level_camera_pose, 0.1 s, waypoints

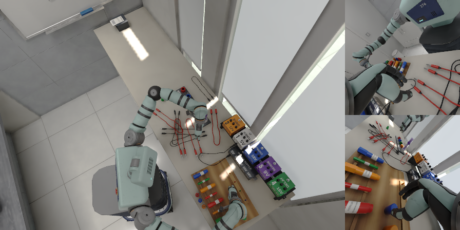R 223 1418 136, -1 100 1, 13 0 99, 35, tips 12 16 104, 18 63 105, 3 63 105. L 46 1347 485, 0 100 0, 7 0 100, 21, tips 13 -23 104, 18 -56 105, 3 -56 105. Base. Camera 1509, -8 90 42, 100 8 0
R556854284499600501513500599035t500500500i500500500m500500500 L512837371500600500507500600021t500500500i500500500m500500500 B500500500

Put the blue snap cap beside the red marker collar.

R562856284500600500513500599035m500499500 L511837371500600500507500600021i500499500
